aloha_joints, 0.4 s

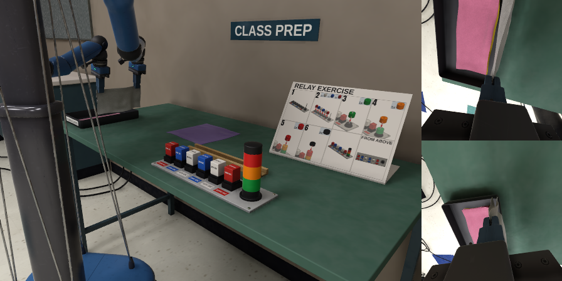R joints -12 37 63 6 -92 53, 659 -67 183, 11 14 -98, -63 -75 -18, 3. L joints -25 15 98 -10 -110 -19, 500 64 182, 11 13 -99, -63 -76 -17, 2. Torso joints 830. Base. Camera -990 -638 436, 94 10 -31, 10 -99 1
[-0.429, 0.257, 1.713, -0.178, -1.920, -0.330, 0.03, -0.210, 0.644, 1.094, 0.111, -1.600, 0.921, 0.03, 0.830, 0.000, 0.000, 0.000]

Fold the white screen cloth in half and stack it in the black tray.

[-0.365, 0.197, 1.788, -0.210, -1.911, -0.416, 0.03, -0.271, 0.630, 1.110, 0.120, -1.562, 0.987, 0.03, 0.830, 0.000, 0.000, 0.000]
